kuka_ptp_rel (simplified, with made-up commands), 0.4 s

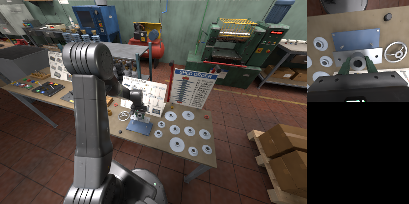R joints 66 46 93 0 41 13, 191 -463 106, 1 0 -100, 99 17 1, 44. Torso joints 459. Base. Head -62 45. Camera -132 -76 763, 33 -63 -71, -89 -46 0

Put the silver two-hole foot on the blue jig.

PTP_REL {A1 0.15, A2 0.88, A3 0.06, A4 0.00, A5 -0.93, A6 -0.15}
GRIP(33.5)
